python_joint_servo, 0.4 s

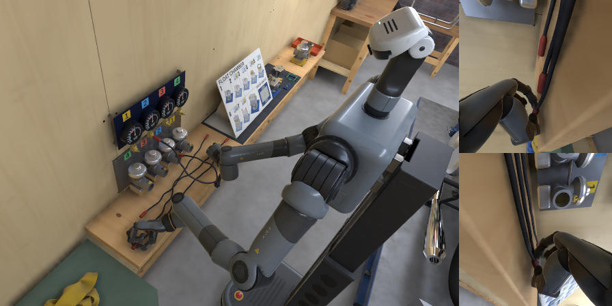R joints 21 3 -46 68 127 82 -133, 539 -95 7, 19 -74 -64, 97 3 25, 0, tips 14 38 106, 25 59 110, 6 44 65, -13 42 57. L joints -2 35 -21 89 141 70 -132, 467 455 7, -7 76 -65, -92 -30 -25, 0, tips 14 -37 106, 25 -58 109, 6 -44 64, -13 -42 57. Torso joints 839. Base. Camera 10 736 1039, 35 -60 -72, -78 -61 14
right.servo_j([0.358, 0.051, -0.811, 1.182, 2.225, 1.427, -2.314])
right.gripper.move(0.000)
right.move_thumb(0.014, 0.038, 0.106)
right.move_index(0.025, 0.059, 0.110)
right.move_middle(0.006, 0.044, 0.065)
right.move_ring(-0.013, 0.042, 0.057)
left.servo_j([-0.043, 0.609, -0.373, 1.556, 2.453, 1.225, -2.305])
left.gripper.move(0.000)
left.move_thumb(0.014, -0.037, 0.106)
left.move_index(0.025, -0.058, 0.109)
left.move_middle(0.006, -0.044, 0.064)
left.move_ring(-0.013, -0.042, 0.057)
torso.move(0.839)
base.move(0.000, 0.000, 0.000)

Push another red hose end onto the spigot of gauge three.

right.servo_j([0.305, 0.152, -0.855, 1.390, 2.251, 1.461, -2.369])
right.move_thumb(0.021, 0.060, 0.092)
right.move_index(0.023, 0.034, 0.091)
right.move_middle(0.006, 0.045, 0.063)
right.move_ring(-0.014, 0.043, 0.057)
left.servo_j([-0.127, 0.669, -0.362, 1.708, 2.440, 1.229, -2.283])
left.gripper.move(0.001)
left.move_thumb(0.022, -0.056, 0.095)
left.move_index(0.024, -0.037, 0.093)
left.move_middle(0.006, -0.045, 0.063)
left.move_ring(-0.013, -0.043, 0.056)
